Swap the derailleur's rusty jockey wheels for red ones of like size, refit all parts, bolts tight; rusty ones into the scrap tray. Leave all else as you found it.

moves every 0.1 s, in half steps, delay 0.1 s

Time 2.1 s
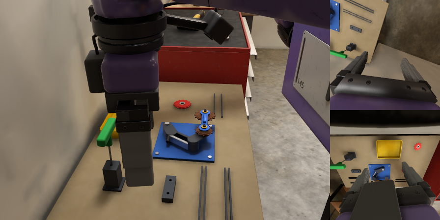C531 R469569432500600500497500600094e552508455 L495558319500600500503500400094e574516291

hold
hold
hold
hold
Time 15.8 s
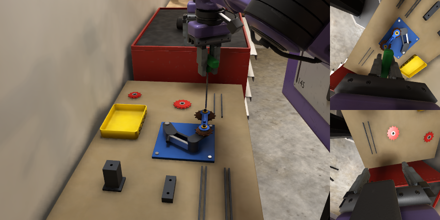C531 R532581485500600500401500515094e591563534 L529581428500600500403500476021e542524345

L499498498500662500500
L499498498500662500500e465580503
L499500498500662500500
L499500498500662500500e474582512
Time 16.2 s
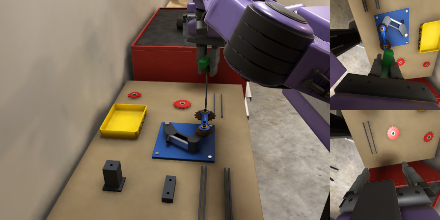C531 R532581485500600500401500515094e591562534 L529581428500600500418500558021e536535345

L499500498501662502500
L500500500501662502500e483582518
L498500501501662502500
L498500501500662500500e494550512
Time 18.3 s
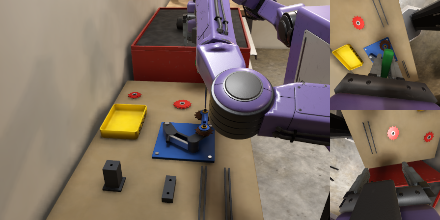C531 R532581485500600500401500515094e591562534 L529581428500600500573500431021e532560352

L502508499
hold
L500506500
L500504500
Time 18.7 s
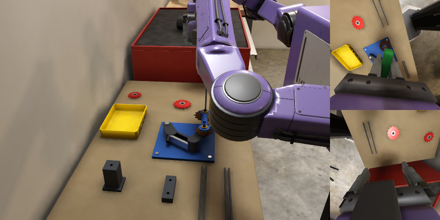C531 R532581485500600500401500515094e591562534 L529583428500600500573500431021e532561352

hold
hold
hold
L500500500502452499500
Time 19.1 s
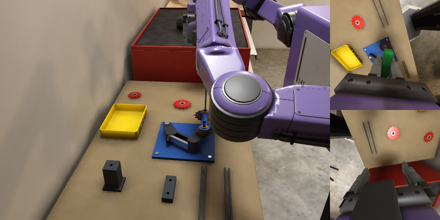C531 R532581485500600500401500515094e591562534 L529583428500600500573500432021e532562352

L502500499502404499500
L500500500500364500500e501444477
L500500500500346500500
L500500500500340500500e507428480
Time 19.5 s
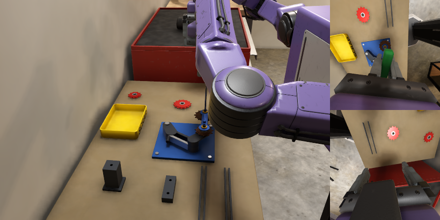C531 R532581485500600500401500515094e591562534 L529583428500600500592500462021e531557350

L500500500500336500500
L499500498499336498500e516420481
L500500497499336498500
L500500497499336498500e524420489
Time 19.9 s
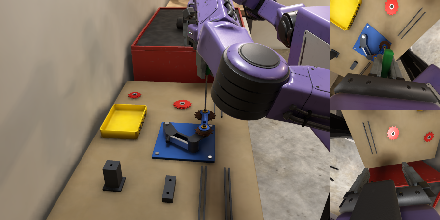C531 R532581485500600500401500515094e591563534 L529583428500600501590500544022e533546346

L500500497499336498500
L500500497499336498500e533422498
L500500497499334498500
L503500498499334498500e539424506
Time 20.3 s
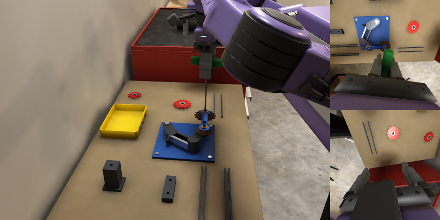C531 R532581485500600500401500515094e591563534 L529583428499600501525499597022e537534344

L503500498499334498500
L503500498499336498500
L502500499499336498500e553430518
L502500499499336498500
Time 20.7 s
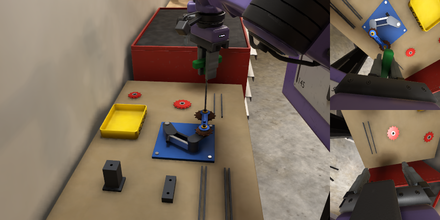C531 R532581485500600500401500515094e591562534 L529583428499600501442499582022e543522345

L502500499499336498500e560438528
L502500499499336498500
L502500499499336498500e566446536
L502500499497336500500
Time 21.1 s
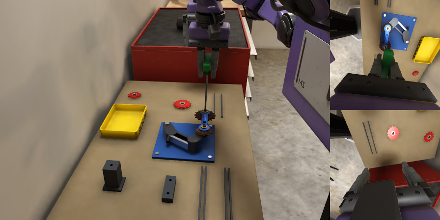C531 R532581485500600500401500515094e591562534 L529583428500600501400500509021e552512348

L503500500497336500500e568456544
L502500499497336500500e561466542
L502500499499336498500e539480529
L502500499499336498500e524490519
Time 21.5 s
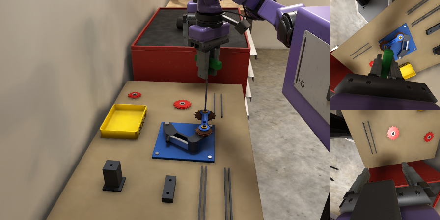C531 R532581485500600500401500515094e591562534 L529583428500600500428500430022e562505354

L500500500499340498500e510496510
L500500500499364498500e502500506
L500500500499394498500
L502494499500434500500
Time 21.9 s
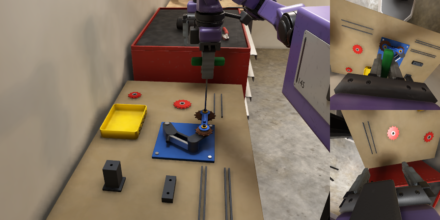C531 R532581485500600500401500515094e591562534 L529583428500600500503500400021e566503357

L502488499500472500500
L502486499500532500500
L502488499500586500500
L502494499500628500500
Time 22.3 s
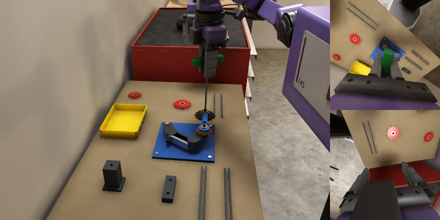C531 R532581485500600500401500515094e591562534 L529582428500600500527500404021e567503357

L499498498500646500500
L499500498500654500500e435542463
L500500500500654500500
L500500500500656500500
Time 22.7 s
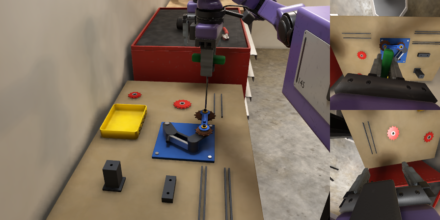C531 R532581485500600500401500515094e591563534 L529581428500600500459500409021e559507352

L499498498500656500500e437558472
L499498498500656500500
L499500498500656500500e439566478
L499500498500656500500
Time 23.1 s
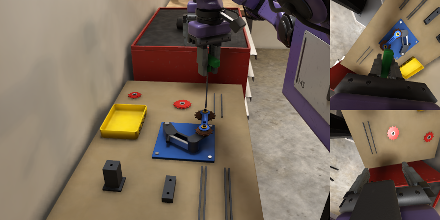C531 R532581485500600500401500515094e591563534 L529581428500600500405500468021e549515347

L499500498500656500500e449570488
L500500500500656500500
L500500500500656500500e458574497
L498500501500656500500
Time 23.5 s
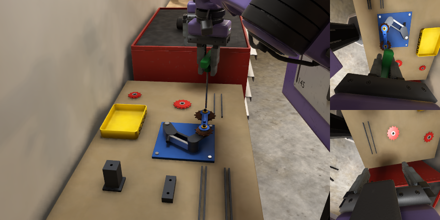C531 R532581485500600500401500515094e591563534 L529581428500600500412500548021e541525345

L497500500500656500500e464578502
L497500500500656500500
L500500500500656500500e472580509
L500500500500656500500
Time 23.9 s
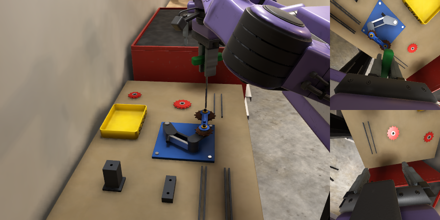C531 R532581485500600500401500515094e591562534 L529581428500600500475500597021e536536345

L500500500500658500500e480580517
L498498501500658500500
L498498501500656500500
L500500503500656500500e495544514
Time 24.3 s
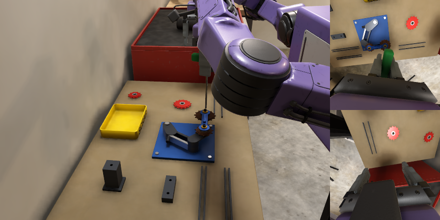C531 R532581485500600500401500515094e591563534 L529581428500600500555500584021e532548347

L501500502500656500500e498526507
L500500500500656500500e499510506
L502500499500650500500e500506503
L502500499500612500500
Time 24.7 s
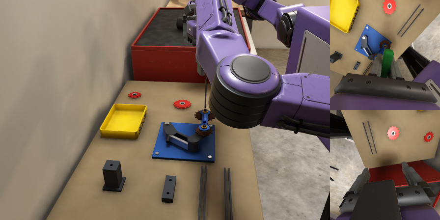C531 R532581485500600500401500515094e591562534 L529581428500600500598500517021e532554349

hold
hold
L500500500500510500500
hold
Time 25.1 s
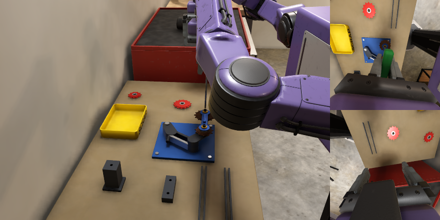C531 R532581485500600500401500515094e591563534 L529581428500600500595500470021e532554349

hold
hold
L500502500
L503504500
L503506500
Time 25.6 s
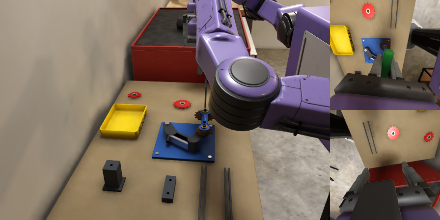C531 R532581485500600500401500515094e591563534 L529581428500600500595500469021e532555350

L503508500
L500508500
hold
hold
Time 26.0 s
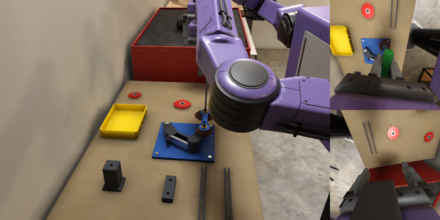C531 R532581485500600500401500515094e591563534 L529583428500600500595500469021e532556350

L500502500
hold
hold
L500500500502452499500
L500500500502404499500
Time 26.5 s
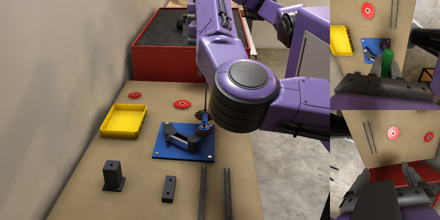C531 R532581485500600500401500515094e591563534 L529583428500600500595500469021e532556350

L500500500502362499500
L500500500500346500500e513424480
L500500497500340500500
L500500497499338498500e520422487
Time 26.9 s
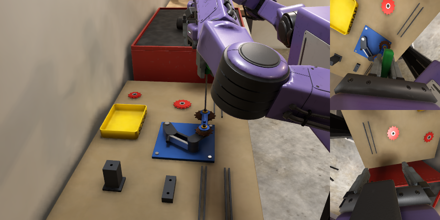C531 R532581485500600500401500515094e591563534 L529583429500600501594500535022e532548347

L500500497499336498500
L500500497499334498500e530420497
L500500497499334498500
L500500497499334498500e538424504
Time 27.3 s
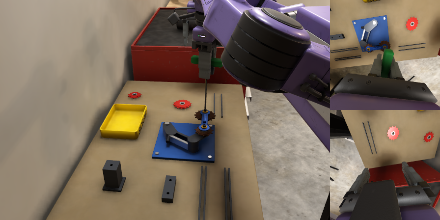C531 R532581485500600500401500515094e591562534 L529583428499600501535499594022e536536345

L500500497499336498500
L502500499499336498500e546428511
L503500498499336498500
L503500498499336498500e554432519
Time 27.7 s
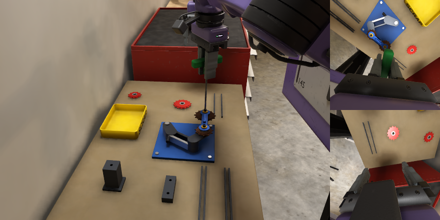C531 R532581485500600500401500515094e591562534 L529583428500600501451499587021e542524345

L503500498499336498500
L502500499499336498500e560438528
L502500499499336498500
L502500499497336500500e566448538
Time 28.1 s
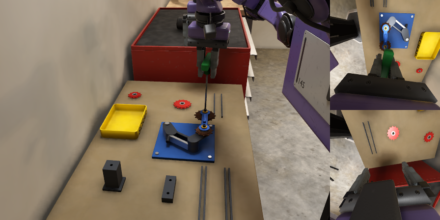C531 R532581485500600500401500515094e591562534 L529583428500600501402500520021e551513348

L502500499497334500500
L502500499497334500500
L502500499499334498500e559470539
L502500499499336498500e536484525
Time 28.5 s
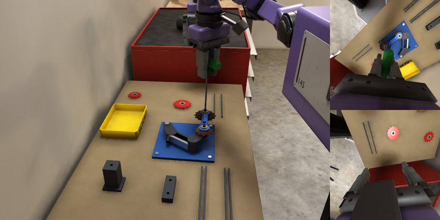C531 R532581485500600500401500515094e591562534 L529583428500600501422500438022e561505353

L502500499499336498500e513496510
L502500499499336498500e502500506
L502500499499336498500e500500503
L501500502499340498500e498500504
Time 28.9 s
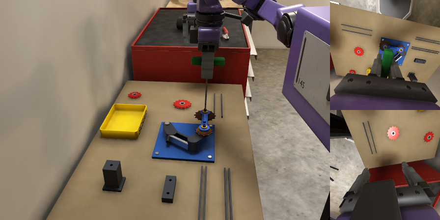C531 R532581485500600500401500515094e591563534 L529583428500600500496500400021e566503356

L501500502500364500500e494502499
L501500502500396500500
L502494499502434499500e499500498
L502488499502472499500
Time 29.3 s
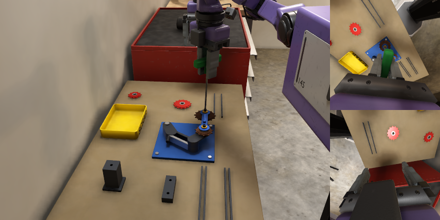C531 R532581485500600500401500515094e591562534 L529583429500600500561500421021e566503357

L502486499502532499500
L502488499500586500500e460520473
L502494499500626500500e442532466
L499498498500646500500
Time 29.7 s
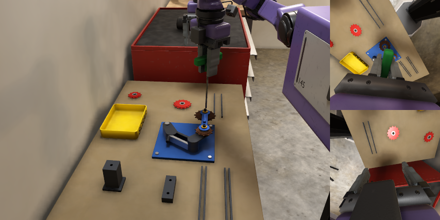C531 R533581485500600500401500515094e591562534 L530581428500600500548500412021e564504355

L499500498500654500500
L499500498500656500500
L500498497500656500500
L500498497500656500500e443554477
